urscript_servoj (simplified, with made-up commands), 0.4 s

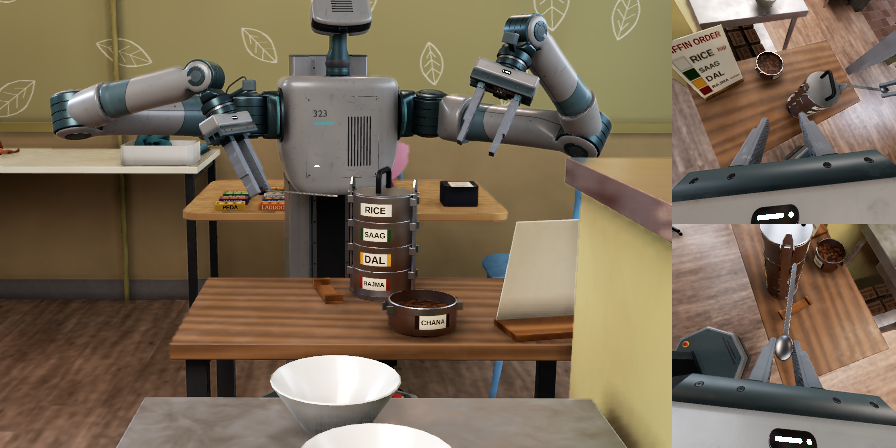R joints 93 69 -74 132 -82 74 12, 499 -241 194, 29 40 -87, 81 -59 0, 29. L joints 81 43 -43 106 -87 98 38, 621 182 294, 28 -46 -84, -45 -84 31, 55. Torso joints 601. Base. Camera 2217 -369 464, -97 16 -20, 17 99 0
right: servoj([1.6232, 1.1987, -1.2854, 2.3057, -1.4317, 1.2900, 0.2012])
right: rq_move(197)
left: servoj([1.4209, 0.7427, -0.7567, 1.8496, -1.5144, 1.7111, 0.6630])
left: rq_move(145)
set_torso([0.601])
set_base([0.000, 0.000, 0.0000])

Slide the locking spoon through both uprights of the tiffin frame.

right: servoj([1.6545, 1.1662, -1.2911, 2.2174, -1.3367, 1.3070, 0.0127])
right: rq_move(215)
left: servoj([1.4218, 0.7431, -0.7574, 1.8506, -1.5147, 1.7121, 0.6645])
set_base([0.000, 0.000, -0.0001])
